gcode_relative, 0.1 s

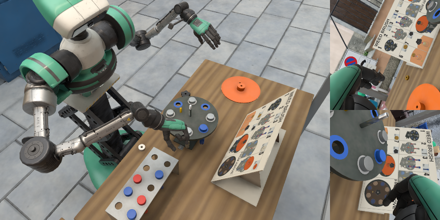R 564 -109 195, 43 -24 -87, 48 88 -1, 24, tips 15 20 124, 15 75 126, 6 44 74, -10 40 66, -21 39 59. L 419 450 253, 47 17 -87, -80 51 -33, 96, tips 15 12 123, 21 -106 124, 4 -106 125, -13 -107 122, -28 -104 102. Base. Camera 805 -538 966, -37 54 -76, 86 51 -5

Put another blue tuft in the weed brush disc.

T1 G91 G1 X-4.7 Y-21.9 Z-2.1 A0.1 B-0.1 C-1.4 S24.8
